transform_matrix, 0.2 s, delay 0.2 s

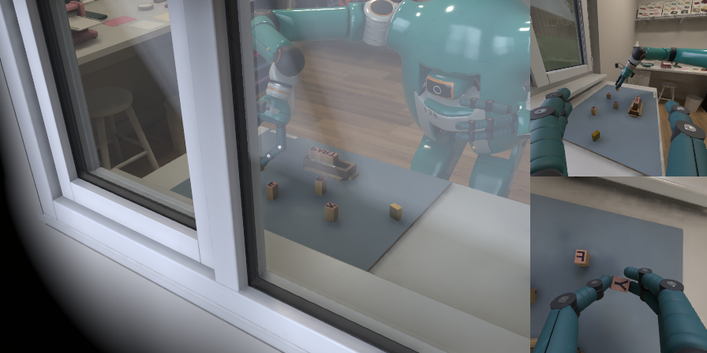R 630 -257 840, 50 -6 -86, 18 -97 17, 18, tips 0 -18 145, 12 15 146, -12 19 146. L 481 168 989, 33 -94 -7, -95 -32 -2, 126, tips 0 75 145, 12 -74 147, -12 -74 147. Camera 1596 551 1521, -67 -55 -50, -61 79 -5
right matrix: 0.847 0.180 0.500 0.630 0.240 -0.969 -0.058 -0.257 0.474 0.169 -0.864 0.840; gripper: 0.018; thumb: 0.000 -0.018 0.145; index: 0.012 0.015 0.146; middle: -0.012 0.019 0.146
left matrix: 0.003 -0.946 0.325 0.481 -0.073 -0.325 -0.943 0.168 0.997 -0.021 -0.070 0.989; gripper: 0.126; thumb: 0.000 0.075 0.145; index: 0.012 -0.074 0.147; middle: -0.012 -0.074 0.147

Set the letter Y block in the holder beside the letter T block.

right matrix: 0.848 0.180 0.499 0.630 0.240 -0.969 -0.058 -0.257 0.473 0.169 -0.865 0.845; gripper: 0.002; thumb: 0.000 -0.014 0.144; index: 0.012 0.014 0.145; middle: -0.012 0.014 0.145
left matrix: 0.003 -0.946 0.326 0.481 -0.073 -0.325 -0.943 0.168 0.997 -0.021 -0.070 0.989
